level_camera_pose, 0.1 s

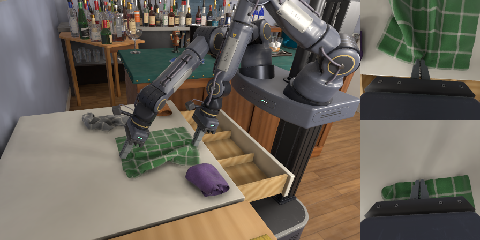R -172 503 640, -44 88 -16, -33 0 94, 2. L 81 503 726, -29 95 -10, -33 0 94, 2. Base. Camera 1301, 2 49 87, 100 -4 0
R457626410456588484467500594002 L520626432471595490467500594002 B500500500

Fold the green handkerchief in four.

R457623410456588485468500595000 L520622432470595490468500595000
